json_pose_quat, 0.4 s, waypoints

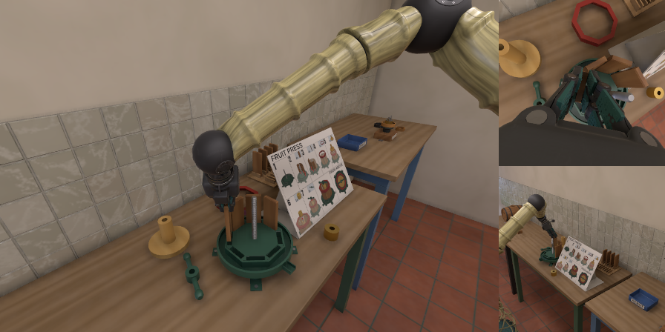R 753 143 200, 40 -31 -86, -61 -79 0, 11. Base. Camera 301 409 575, 70 -54 -45, -62 -78 -2
{"arm": {"position": [0.753, 0.143, 0.200], "rotation": [0.084, 0.914, -0.313, 0.246], "gripper": 0.011}, "base": [0.000, 0.000, 0.000]}

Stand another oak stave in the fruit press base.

{"arm": {"position": [0.753, 0.142, 0.198], "rotation": [0.083, 0.917, -0.305, 0.245], "gripper": 0.000}}
